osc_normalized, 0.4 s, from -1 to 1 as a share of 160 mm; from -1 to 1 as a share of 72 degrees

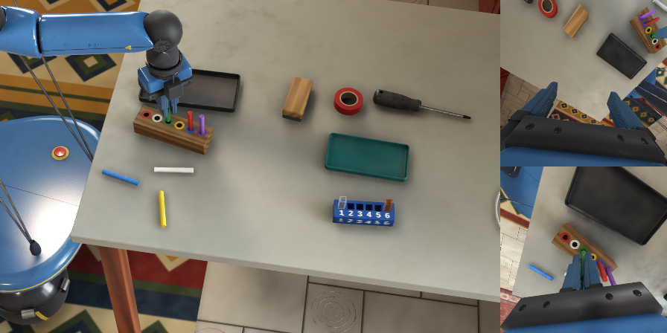R 501 -46 85, 0 0 -100, 69 73 0, 9. L 601 215 270, 2 0 -100, -84 -54 -1, 94. Camera 913 -1014 1424, -13 54 -83, 96 29 4

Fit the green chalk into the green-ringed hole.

[0.001, -0.001, -0.042, 0.000, 0.000, 0.000, 0.87, 0.000, 0.000, 0.000, 0.000, 0.000, 0.000, -1.00]
